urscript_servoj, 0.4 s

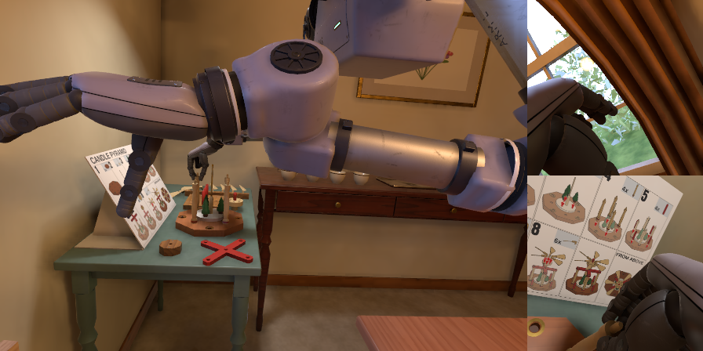R joints -16 35 105 12 -56 41, 411 -470 166, 1 4 -100, 91 -41 -1, 11, tips 15 30 124, 21 57 126, 5 56 125, -12 43 56, -28 40 51. L joints -36 22 134 -29 -33 60, 388 333 342, 61 -1 -79, -77 -26 -58, 96, tips 15 12 123, 26 -105 124, 5 -106 125, -16 -106 122, -40 -102 103. Torso joints 679. Base. Camera 225 601 406, -6 -98 -20, -100 4 7
servoj([-0.2732, 0.6059, 1.8324, 0.2122, -0.9769, 0.7104]) # right
rq_move(225) # right
set_thumb([0.015, 0.030, 0.124]) # right
set_index([0.021, 0.057, 0.126]) # right
set_middle([0.005, 0.056, 0.125]) # right
set_ring([-0.012, 0.043, 0.056]) # right
set_little([-0.028, 0.040, 0.051]) # right
servoj([-0.6262, 0.3918, 2.3380, -0.5057, -0.5679, 1.0389]) # left
rq_move(0) # left
set_thumb([0.015, 0.012, 0.123]) # left
set_index([0.026, -0.105, 0.124]) # left
set_middle([0.005, -0.106, 0.125]) # left
set_ring([-0.016, -0.106, 0.122]) # left
set_little([-0.040, -0.102, 0.103]) # left
set_torso([0.679])
set_base([0.000, 0.000, 0.0000])

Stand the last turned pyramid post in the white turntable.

servoj([-0.2707, 0.5979, 1.8268, 0.2073, -0.9738, 0.7058]) # right
rq_move(221) # right
set_thumb([0.015, 0.029, 0.124]) # right
set_index([0.021, 0.058, 0.126]) # right
set_middle([0.005, 0.057, 0.125]) # right
set_little([-0.027, 0.039, 0.051]) # right
servoj([-0.6268, 0.3936, 2.3382, -0.5068, -0.5682, 1.0410]) # left
set_base([0.000, 0.000, -0.0002])
